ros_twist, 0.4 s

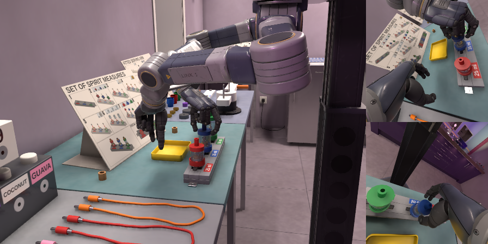R 299 80 110, 0 0 -100, -95 30 0, 52, tips 15 13 124, 24 80 126, 6 80 125, -10 40 66, -21 39 60. L 394 269 133, 0 0 -100, -50 87 0, 52, tips 15 -13 124, 23 -80 125, 6 -80 125, -10 -41 66, -22 -39 59. Base. Camera 98 1115 447, 24 -93 -28, -97 -24 -4

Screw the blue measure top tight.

right_twist: {linear: {x: 0.000, y: 0.000, z: 0.001}, angular: {x: 0.01, y: 0.01, z: 0.91}}
right_gripper: {position: 0.040}
right_thumb: {thumb_x: 0.000, thumb_y: 0.015, thumb_z: 0.000}
right_index: {index_x: 0.000, index_y: -0.019, index_z: 0.000}
right_middle: {middle_x: 0.000, middle_y: -0.016, middle_z: 0.000}
right_ring: {ring_x: 0.000, ring_y: 0.000, ring_z: 0.000}
right_little: {little_x: 0.000, little_y: 0.000, little_z: 0.000}
left_twist: {linear: {x: 0.000, y: 0.000, z: 0.000}, angular: {x: 0.00, y: 0.00, z: 0.00}}
left_gripper: {position: 0.052}
left_thumb: {thumb_x: 0.000, thumb_y: 0.000, thumb_z: 0.000}
left_index: {index_x: 0.000, index_y: 0.000, index_z: 0.000}
left_middle: {middle_x: 0.000, middle_y: 0.000, middle_z: 0.000}
left_ring: {ring_x: 0.000, ring_y: 0.000, ring_z: 0.000}
left_little: {little_x: 0.000, little_y: 0.000, little_z: 0.000}
cmd_vel: {linear: {x: 0.000, y: 0.000}, angular: {z: 0.000}}
